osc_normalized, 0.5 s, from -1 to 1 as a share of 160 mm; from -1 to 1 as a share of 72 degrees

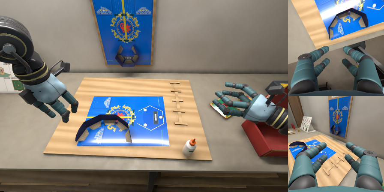R 451 -274 249, 74 65 -14, 66 -75 4, 46, tips 19 -30 131, 19 31 131, -19 31 131, -19 -31 131. L 373 247 251, 0 0 -100, -34 -94 0, 33, tips 19 25 131, 19 -25 131, -19 -24 131, -19 24 131. Base. Head 0 47. Camera 132 0 580, 68 0 -73, 0 -100 0

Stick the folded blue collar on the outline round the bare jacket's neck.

[-0.114, 0.221, 0.271, -0.197, -0.636, 0.182, 0.39, 0.000, 0.007, 0.001, 0.000, -0.007, 0.001, 0.000, -0.007, 0.001, 0.000, 0.007, 0.001, 0.073, 0.053, -0.162, 0.000, 0.000, 0.000, 0.39, 0.000, 0.000, 0.000, 0.000, 0.000, 0.000, 0.000, 0.000, 0.000, 0.000, 0.000, 0.000, 0.000, 0.000, 0.000, 0.000, 0.000]
